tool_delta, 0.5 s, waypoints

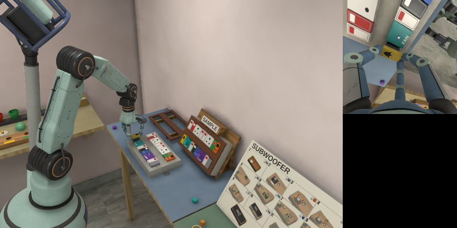R -220 853 1235, -1 100 0, -89 -1 -45, 32, tips 0 -50 147, 8 6 147, -9 7 147. Base. Camera 1735, -1 51 86, 100 2 0

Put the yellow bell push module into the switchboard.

R502498506499501501485t500514498i499492498m503489496 B500500500
